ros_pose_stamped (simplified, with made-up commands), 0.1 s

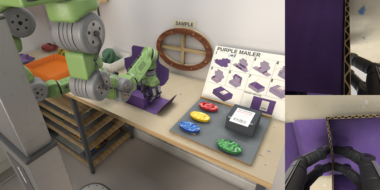R 520 -100 39, 1 0 -100, 2 100 0, 0, tips 19 -6 146, 18 8 140, -18 7 139, -18 -7 139. L 546 114 50, 78 -4 -62, 0 100 -5, 31, tips 18 22 145, 18 -25 145, -18 -15 144, -18 15 144. Base. Camera -287 -741 682, 65 57 -51, 63 -78 -7
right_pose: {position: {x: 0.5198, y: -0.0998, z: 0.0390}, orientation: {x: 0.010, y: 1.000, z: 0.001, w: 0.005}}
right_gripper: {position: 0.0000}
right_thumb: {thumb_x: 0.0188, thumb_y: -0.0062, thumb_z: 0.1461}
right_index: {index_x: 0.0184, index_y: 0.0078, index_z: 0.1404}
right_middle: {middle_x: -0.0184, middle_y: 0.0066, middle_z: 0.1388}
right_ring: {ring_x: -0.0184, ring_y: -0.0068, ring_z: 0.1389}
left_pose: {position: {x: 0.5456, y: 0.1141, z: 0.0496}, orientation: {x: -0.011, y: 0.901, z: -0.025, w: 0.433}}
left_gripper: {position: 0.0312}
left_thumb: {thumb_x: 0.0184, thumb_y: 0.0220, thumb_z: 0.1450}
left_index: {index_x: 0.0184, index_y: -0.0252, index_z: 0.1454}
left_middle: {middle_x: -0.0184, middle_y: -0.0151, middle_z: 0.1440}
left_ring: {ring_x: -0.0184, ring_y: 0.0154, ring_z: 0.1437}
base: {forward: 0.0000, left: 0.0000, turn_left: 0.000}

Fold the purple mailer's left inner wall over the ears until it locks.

right_pose: {position: {x: 0.5181, y: -0.1005, z: 0.0329}, orientation: {x: 0.009, y: 1.000, z: 0.000, w: 0.001}}
right_thumb: {thumb_x: 0.0190, thumb_y: 0.0007, thumb_z: 0.1432}
right_index: {index_x: 0.0184, index_y: -0.0026, index_z: 0.1356}
right_middle: {middle_x: -0.0184, middle_y: -0.0066, middle_z: 0.1323}
right_ring: {ring_x: -0.0184, ring_y: 0.0066, ring_z: 0.1323}
left_pose: {position: {x: 0.5460, y: 0.1173, z: 0.0466}, orientation: {x: -0.005, y: 0.895, z: -0.015, w: 0.445}}
left_gripper: {position: 0.0145}
left_thumb: {thumb_x: 0.0184, thumb_y: 0.0170, thumb_z: 0.1440}
left_index: {index_x: 0.0184, index_y: -0.0122, index_z: 0.1434}
left_middle: {middle_x: -0.0184, middle_y: -0.0081, middle_z: 0.1430}
left_ring: {ring_x: -0.0184, ring_y: 0.0084, ring_z: 0.1427}
base: {forward: -0.0001, left: 0.0001, turn_left: 0.000}
